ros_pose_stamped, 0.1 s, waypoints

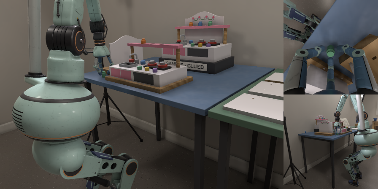R 237 176 791, 0 0 -100, 98 20 0, 37, tips 0 -26 146, 23 13 146, -23 13 146. Base. Camera -454 -860 1060, 65 69 -32, 71 -70 -7
pose: {position: {x: 0.2374, y: 0.1764, z: 0.7914}, orientation: {x: 0.631, y: 0.776, z: 0.001, w: 0.001}}
gripper: {position: 0.0366}
thumb: {thumb_x: 0.0000, thumb_y: -0.0260, thumb_z: 0.1464}
index: {index_x: 0.0229, index_y: 0.0133, index_z: 0.1463}
middle: {middle_x: -0.0230, middle_y: 0.0129, middle_z: 0.1460}
base: {forward: 0.0000, left: 0.0000, turn_left: 0.000}

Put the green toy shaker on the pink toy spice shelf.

pose: {position: {x: 0.2364, y: 0.1764, z: 0.7844}, orientation: {x: 0.627, y: 0.779, z: 0.002, w: 0.002}}
gripper: {position: 0.0369}
thumb: {thumb_x: 0.0000, thumb_y: -0.0257, thumb_z: 0.1465}
index: {index_x: 0.0226, index_y: 0.0132, index_z: 0.1461}
middle: {middle_x: -0.0236, middle_y: 0.0133, middle_z: 0.1461}
base: {forward: -0.0002, left: 0.0004, turn_left: 0.000}
